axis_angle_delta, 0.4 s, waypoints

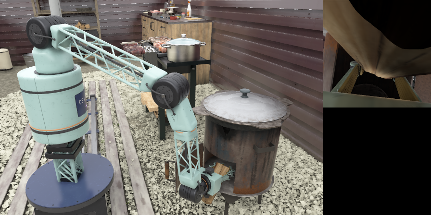R 884 -1 183, 57 80 -20, -82 58 -1, 56. Base. Camera 653 -1183 1052, -8 91 -40, 100 8 -2

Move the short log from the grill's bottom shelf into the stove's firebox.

position: 0.4 0.4 -1.8; rotation: -0.89 0.37 0.28 1.5; gripper: 1.2
base: 0.0 0.0 0.1
